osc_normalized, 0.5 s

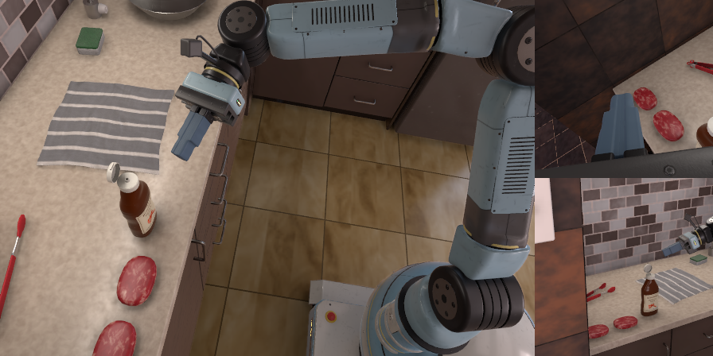R 774 -66 350, 29 88 -38, 91 -37 -17, 0. Camera 645 267 837, -2 -54 -84, -98 -13 11

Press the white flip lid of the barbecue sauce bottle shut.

[0.643, -0.293, -0.203, -0.244, -0.049, -0.292, 1.00]
